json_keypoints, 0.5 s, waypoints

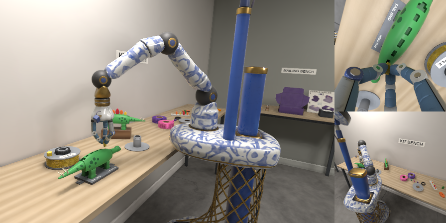R 455 339 126, -2 -1 -100, 97 -26 -2, 0, tips 0 -13 145, 5 3 146, -5 3 146. Base. Camera 34 1098 434, 20 -96 -20, -98 -21 6
{"arm": {"points": [457.4, 340.2, 246.0, 445.0, 341.2, 126.3, 464.5, 336.0, 125.9], "thumb": [0.0, -12.9, 145.4], "index": [4.7, 3.1, 145.6], "middle": [-4.8, 3.3, 145.7]}, "base": [0.0, 0.0, 0.000]}

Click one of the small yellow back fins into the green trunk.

{"arm": {"points": [457.2, 340.5, 239.7, 423.9, 346.7, 120.3, 485.4, 331.0, 119.2], "thumb": [0.0, 17.4, 123.7], "index": [-31.3, -17.8, 106.6], "middle": [31.3, -17.6, 106.6]}, "base": [-0.1, -0.1, 0.000]}
